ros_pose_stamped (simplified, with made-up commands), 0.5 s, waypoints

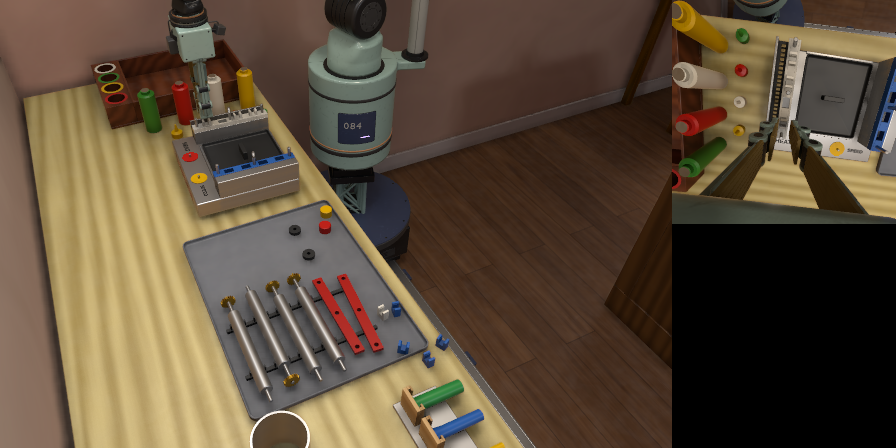R 328 -450 157, 0 0 -100, 95 30 0, 22. Base. Camera 1701 -249 980, -73 8 -68, 11 99 0
pose: {position: {x: 0.3278, y: -0.4502, z: 0.1569}, orientation: {x: 0.593, y: 0.805, z: -0.001, w: 0.002}}
gripper: {position: 0.0224}
base: {forward: 0.0000, left: 0.0000, turn_left: 0.000}

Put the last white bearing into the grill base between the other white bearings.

pose: {position: {x: 0.4023, y: -0.4034, z: 0.2093}, orientation: {x: 0.645, y: 0.764, z: -0.001, w: 0.001}}
gripper: {position: 0.0184}
base: {forward: 0.0001, left: 0.0001, turn_left: 0.000}
